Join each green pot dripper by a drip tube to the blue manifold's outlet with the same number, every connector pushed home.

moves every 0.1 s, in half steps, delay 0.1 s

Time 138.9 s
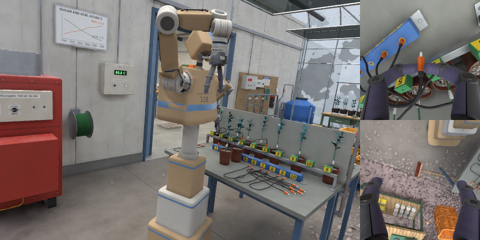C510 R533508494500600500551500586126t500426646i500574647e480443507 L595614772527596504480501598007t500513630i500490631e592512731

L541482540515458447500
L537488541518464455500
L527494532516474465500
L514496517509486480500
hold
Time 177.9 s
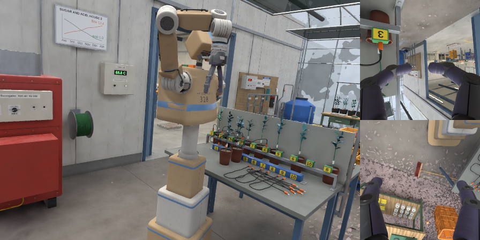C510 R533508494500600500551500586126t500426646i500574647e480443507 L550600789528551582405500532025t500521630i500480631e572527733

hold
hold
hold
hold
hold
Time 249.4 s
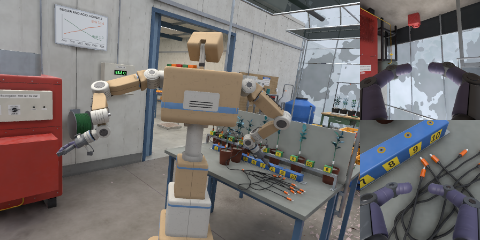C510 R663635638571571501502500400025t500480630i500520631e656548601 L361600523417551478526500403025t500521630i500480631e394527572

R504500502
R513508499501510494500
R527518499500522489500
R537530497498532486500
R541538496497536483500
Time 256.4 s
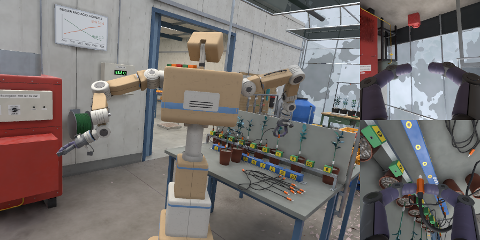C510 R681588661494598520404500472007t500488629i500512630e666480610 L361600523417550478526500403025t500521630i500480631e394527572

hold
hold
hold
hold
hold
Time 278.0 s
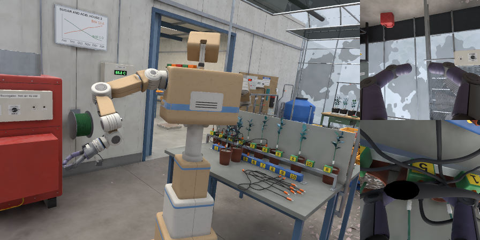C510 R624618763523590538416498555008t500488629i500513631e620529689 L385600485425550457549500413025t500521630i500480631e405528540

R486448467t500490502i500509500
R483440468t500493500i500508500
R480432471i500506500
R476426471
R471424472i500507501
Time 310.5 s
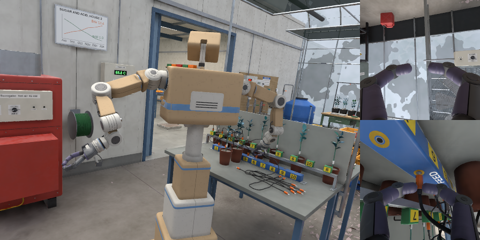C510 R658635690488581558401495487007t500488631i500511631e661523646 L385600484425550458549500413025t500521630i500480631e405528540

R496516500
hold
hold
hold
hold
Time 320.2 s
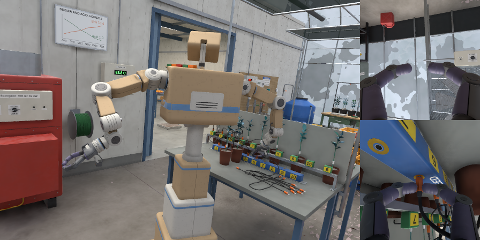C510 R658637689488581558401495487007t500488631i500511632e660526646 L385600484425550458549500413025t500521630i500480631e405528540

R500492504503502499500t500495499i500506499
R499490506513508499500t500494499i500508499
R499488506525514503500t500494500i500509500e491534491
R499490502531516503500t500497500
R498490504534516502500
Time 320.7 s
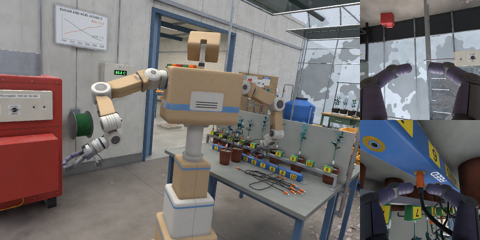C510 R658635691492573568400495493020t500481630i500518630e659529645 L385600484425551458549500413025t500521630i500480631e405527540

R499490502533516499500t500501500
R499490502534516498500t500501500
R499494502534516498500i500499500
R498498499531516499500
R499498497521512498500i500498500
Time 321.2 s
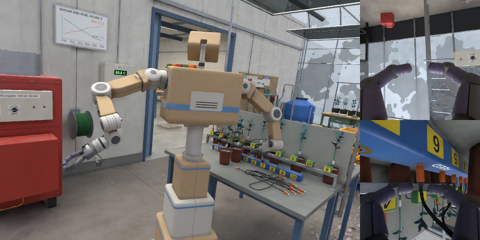C510 R659633692503549587400495506021t500482630i500519630e653545636 L385600484425551458549500413025t500521630i500480631e405527540

R498498499
hold
hold
Ri500499501
hold
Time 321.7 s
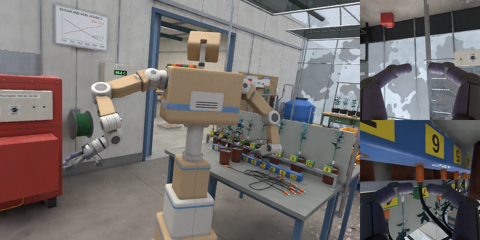C510 R659633691506543590401496509019t500482630i500518630e650551633 L385600484425551458549500413025t500521630i500480631e405527540

R499500502
hold
Ri500500499
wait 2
R498500504t500505500i500495500
R497502503
hold
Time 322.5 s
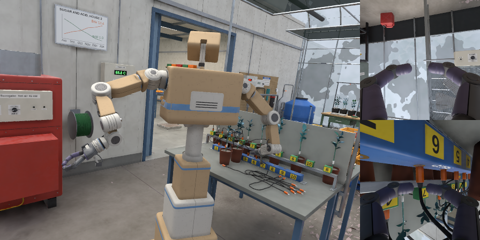C510 R659633692506543590401496509017t500483630i500516630e649551633 L385600484425551458549500413025t500521630i500480631e405527540

Rt500503500i500495500
Rt500503500i500495500
Rt500501500i500495500
Rt500498500i500495500
Rt500504497i500493496
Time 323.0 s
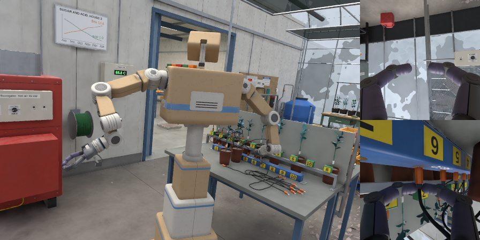C510 R658633692506543590401496509005t500488630i500509631e649551633 L385600484425551458549500413025t500521630i500480631e405527540

Rt500514491i500481486
Rt500522484i500471474
Rt500523483i500469471
hold
hold
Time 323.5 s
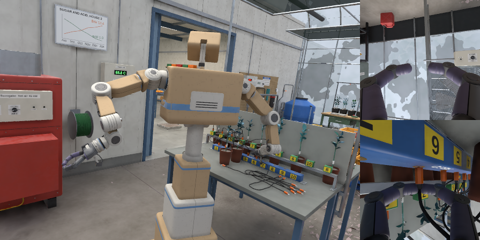C510 R659633692506543590401496509000t500491628i500507629e649551633 L385600484425550458549500413025t500521630i500480631e405527540

hold
R499504497
R499510497
R497516497i500469473
R498522495t500520485
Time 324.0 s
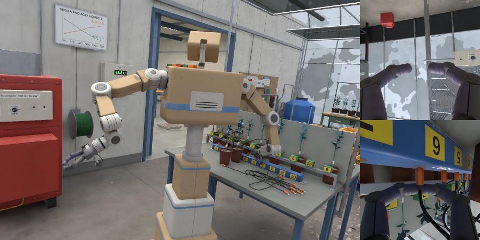C510 R659634692506543590401496509000t500491628i500507629e648552632 L385600484425551458549500413025t500521630i500480631e405527540

R498526495
R496528494t500520486
hold
hold
R497510497t500519488i500470477
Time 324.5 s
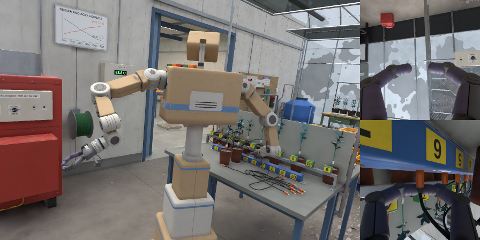C510 R659635693507542590401496509000t500492626i500507628e647554632 L385601484425551458549500413025t500521630i500480631e405527540

R497496501t500512493i500478485
R499494502t500499500i500497497
R499494502t500489503i500511502
R497492497t500488503i500514502
R497488488t500489503i500516503
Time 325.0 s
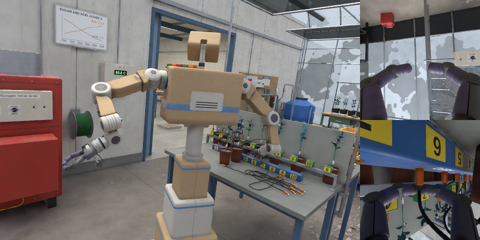C510 R659634693506544590401496509003t500488628i500508628e649551633 L385600484425550458549500413025t500521630i500480631e405528540

R497482472t500496501i500508502
R499476458i500502501
R508470442i500499500e517480468
R517468433e519476452
R525466430e517476442
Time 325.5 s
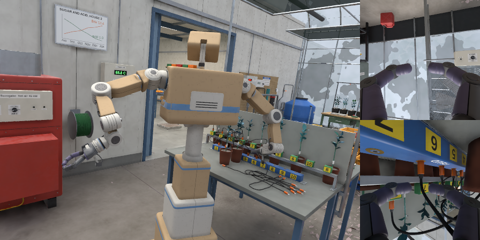C510 R659629684507544590401496509025t500479630i500521631e652548629 L385600484425550458549500413025t500521630i500480631e405527540

R532466433e514474440
R528474451e507480450
R523482464e502486461
R512490483
hold
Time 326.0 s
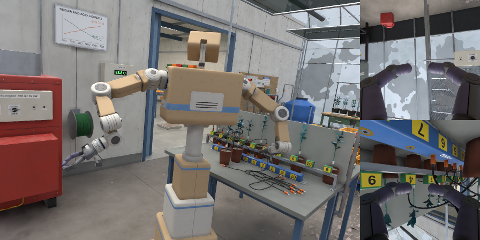C510 R666622668506544590401496509025t500479630i500520631e656542616 L385600484425551458549500413025t500521630i500480631e405527540

hold
hold
hold
hold
hold
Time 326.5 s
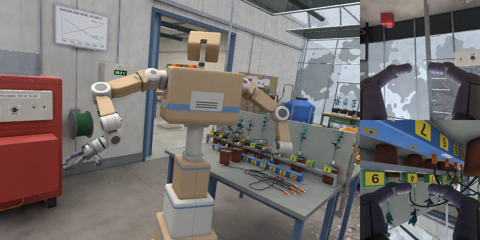C510 R667621667506543590401496509025t500479630i500520631e655541615 L385600484425551458549500413025t500521630i500480631e405527540

R512504492487498501500
R526508481471494500500
R536508474461490500500
R539510471453488501500
R537508471452484500500
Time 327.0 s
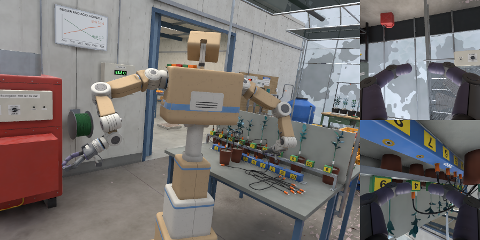C510 R672624663503559581400497506025t500479630i500520631e660533621 L385600484425551458549500413025t500521630i500480631e405527540

R535504470451480498500
R530498472451478496500
R525494474452476494500
R519492478456472491500
R513490480458470490500
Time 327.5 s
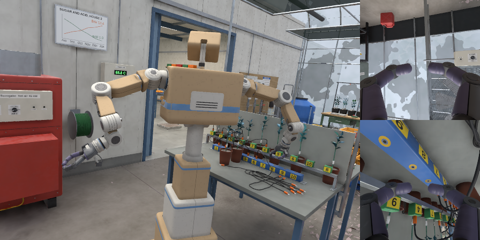C510 R681626654493588547401499488025t500479630i500520631e664517637 L385600484425550458549500413025t500521630i500480631e405527540

R509486484467472492500
R504486491475478493500
R500492496486488496500
hold
R497498501498498499500
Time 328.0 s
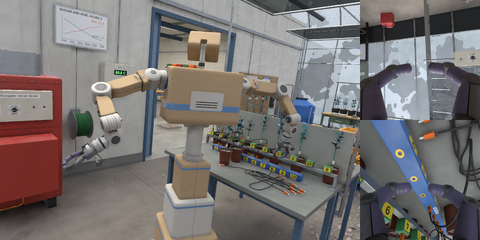C510 R683624649493598521405500467025t500479630i500520631e663507647 L385600484425550458549500413025t500521630i500480631e405527540

hold
R499498502
R499492502500502500500t500498500i500502500
R490468502496512498500
R478440501490524498500t500499500
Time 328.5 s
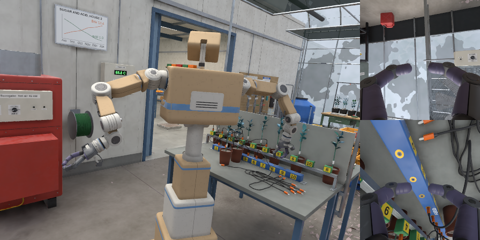C510 R683623649493598520406500467025t500479630i500521631e662507648 L385600484425550458549500413025t500521630i500480631e405527540

R462424501484542497500
R449424501481560498500e451422575
R445450500479568502500
R445480500480570504500
R448500499482570507500
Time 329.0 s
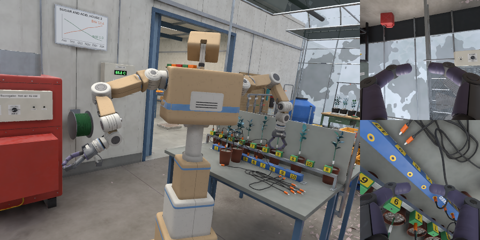C510 R673607649501600507401500510028t500478630i500522631e653489664 L385600484425551458549500413025t500521630i500480631e405528540

R450514499483570508500
R447520500484572511500e497502507
R445522501484572512500
R447524500485570515500
R446524504488570517500
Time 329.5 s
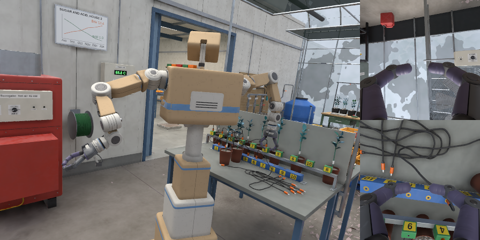C510 R658611648493599493429500570028t500478630i500522631e651488666 L385600484425550458549500413025t500521630i500480631e405528540

R446526504489568519500
R443532505493570521500
R444536508495570522500
R445542510497570525500
R444554512502568525500
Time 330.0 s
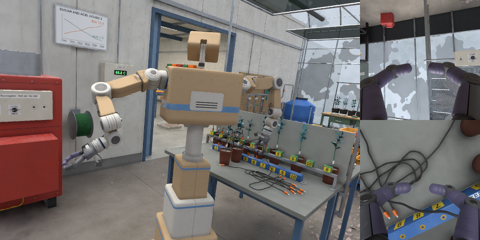C510 R643619649470595496487500599028t500478630i500522631e658496658 L385600484425551458549500413025t500521630i500480631e405528540

R445562515505566524500
R454560514504558520500
R466548511504544515500
R479528508505526509500
hold
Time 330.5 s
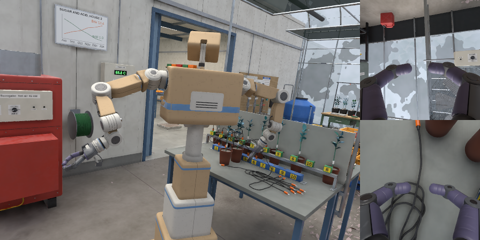C510 R629634653455587520542501591028t500478630i500522631e663517643 L385600484425551458549500413025t500521630i500480631e405528540

hold
hold
hold
hold
R490524508
R479548513
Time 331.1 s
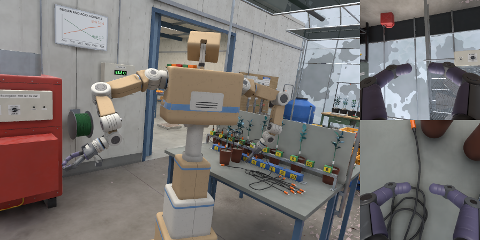C510 R629636653455586523545500589028t500478630i500522631e663519641 L385600484425551458549500413025t500521630i500480631e405528540

R474556515
R475554511
R483546508498500499500
R494532504
R499522502
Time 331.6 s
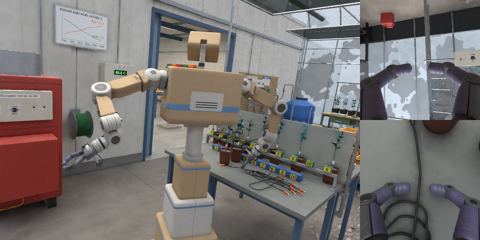C510 R623650656455586523545500589028t500478630i500522631e660533636 L385600484425551458549500413025t500521630i500480631e405528540

R499516502
R500508500
hold
hold
hold
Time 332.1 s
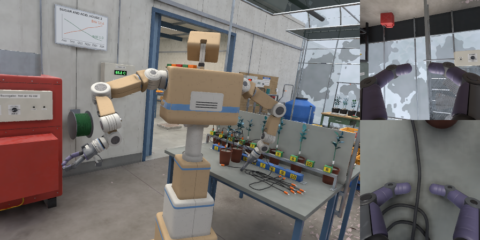C510 R623653656455586523545500589028t500478630i500522630e658536635 L385600484425551458549500413025t500521630i500480631e405528540

Rt500505501i500495501
Rt500505500
hold
Rt500502500i500495500
Rt500502500
Ri500496501
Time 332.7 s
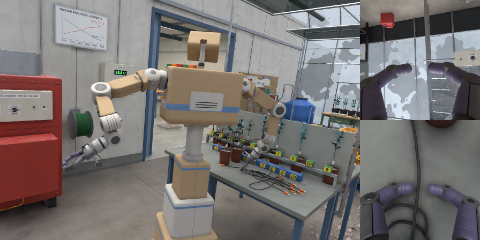C510 R623653656455586523545500589018t500483629i500517630e659536635 L385600484425551458549500413025t500521630i500480631e405528540

Rt500503501i500496501
Rt500503501i500496501
Rt500503501i500496501
Rt500503501i500496501
Rt500503501i500496501
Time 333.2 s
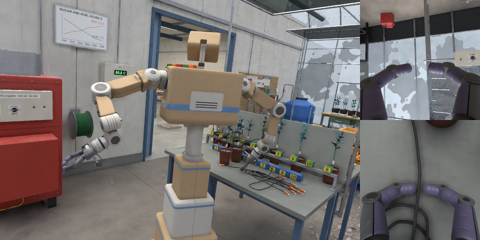C510 R623653656455586522545500589009t500487629i500512630e659536635 L385600484425551458549500413025t500521630i500480631e405528540

Rt500503500i500495500
Rt500503500i500495500
Rt500504500i500495500
Ri500495500
Rt500502499i500496498
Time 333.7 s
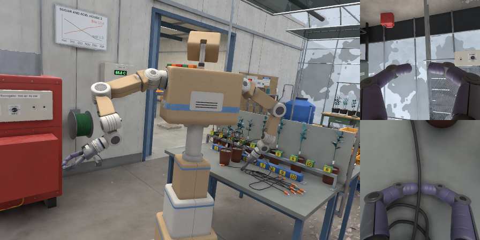C510 R623653656455586523545500589002t500490630i500508631e659536635 L385600484425551458549500413025t500521630i500480631e405528540

Rt500507496i500488493
Rt500511492i500481487
R500498500t500512492i500480486
R501494498
R500488500t500510494i500483489
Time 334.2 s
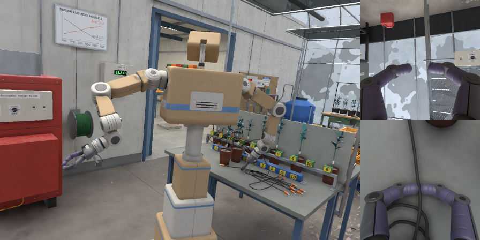C510 R623653656455586522545500589000t500491629i500507630e659536635 L385600484425551458549500413025t500521630i500480631e405528540

R499484502t500506497i500488494
R499486502t500505498i500490496
hold
R499496502i500490495
hold
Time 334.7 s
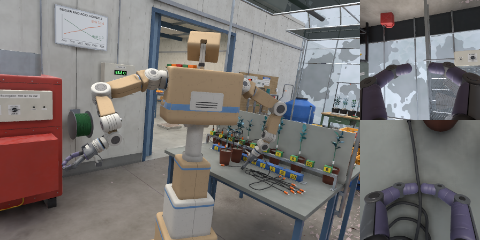C510 R623651656455587522545500589001t500490630i500507631e660534636 L385600484425551458549500413025t500521630i500480631e405528540

Ri500490494
R499496493
R498492479
R494488464
R489486451
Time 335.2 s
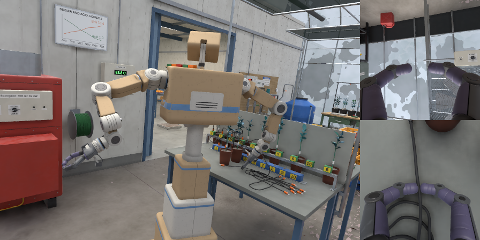C510 R623650654455586522545500589001t500490630i500507631e660533635 L385600484425551458549500413025t500521630i500480631e405528540

R488488444500498500500
R486492443
R487496441500496500500
R489500442500496500500
R488504444500496500500
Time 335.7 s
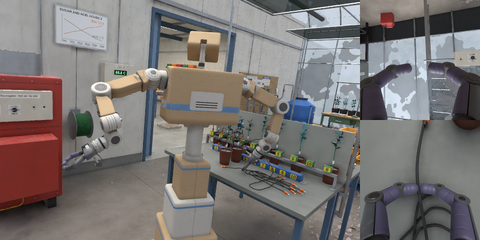C510 R620648639455587522543500590001t500490630i500507631e661532631 L385600484425551458549500413025t500521630i500480631e405528540

R490506445500494500500
R491508448500494500500
R492508459500496500500
R495506472500496500500
R499502488
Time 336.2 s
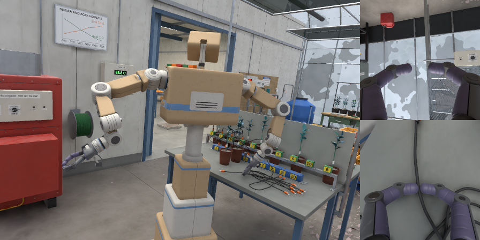C510 R617650625454586520539500592001t500490630i500507631e660535624 L385600484425551458549500413025t500521630i500480631e405528540

hold
hold
hold
hold
Rt500502498i500495496
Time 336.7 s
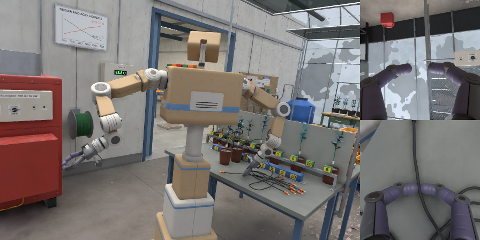C510 R617650623454586519538500592001t500490630i500507631e659536623 L385600484425551458549500413025t500521630i500480631e405527540

Rt500495500i500505499
Rt500490500i500512500
Rt500490501i500513501
Ri500510501
Ri500504500
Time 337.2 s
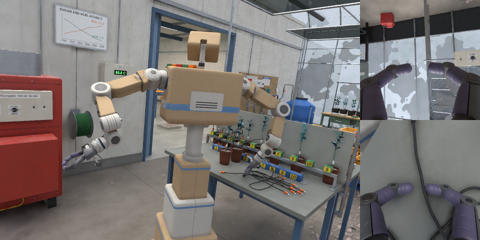C510 R617650623454586519538500592021t500480630i500518631e659536623 L385600484425551458549500413025t500521630i500480631e405528540

hold
hold
hold
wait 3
R499496502
R497492501
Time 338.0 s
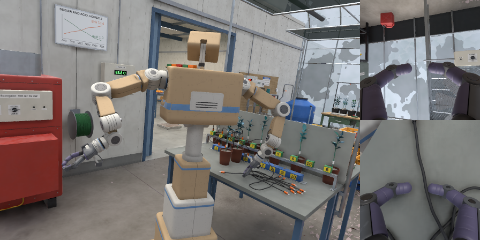C510 R617650623454586519538500592025t500479630i500520631e659536623 L385600484425551458549500413025t500521630i500480631e405528540

R497486501
R499478502
R499468502
R498462504
R482456505503500508500
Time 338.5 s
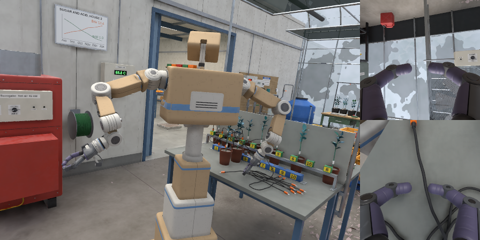C510 R616645623454587519538500592025t500479630i500520631e661532625 L385600484425551458549500413025t500521630i500480631e405528540

R460452511506498516500
R438462516509498524500
R424480518512498527500
R428490518511500525500
R443492514507500518500
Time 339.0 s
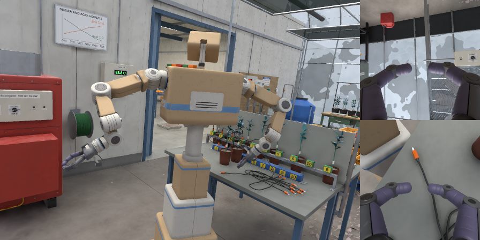C510 R604636626441577524537500593025t500479630i500520631e662531625 L385600484425551458549500413025t500521630i500480631e405528540

R467496509503498512500
hold
hold
hold
hold
